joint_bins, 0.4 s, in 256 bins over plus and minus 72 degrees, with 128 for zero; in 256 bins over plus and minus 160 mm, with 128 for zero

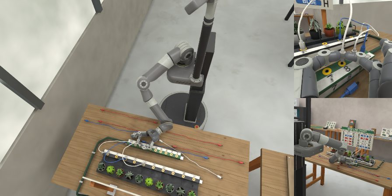R joints -40 104 47 93 24 -114 78, 285 661 69, 66 75 -6, 75 -66 0, 5, tips 0 -16 158, 30 95 176, 0 12 161, -30 95 176. Torso joints 903. Base. Camera -3 1033 1547, 19 -47 -86, -97 -23 -9

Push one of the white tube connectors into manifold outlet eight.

127 129 128 127 128 129 128 0 128 128 128 128 128 128 128 128 128 128 128 128 128 128 128 128
